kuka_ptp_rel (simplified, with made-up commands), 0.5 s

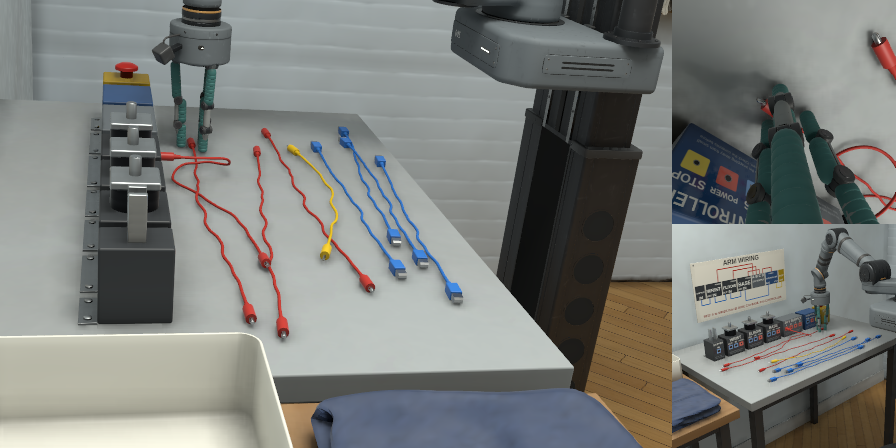R joints -23 35 57 93 -9 35 73, 603 -23 17, 0 0 -100, -100 6 0, 32. Torso joints 791. Base. Camera 756 1503 495, -24 -90 -37, -97 22 10

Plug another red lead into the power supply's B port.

PTP_REL {A1 0.21, A2 -0.33, A3 0.48, A4 -0.81, A5 -0.25, A6 0.62, A7 0.50}
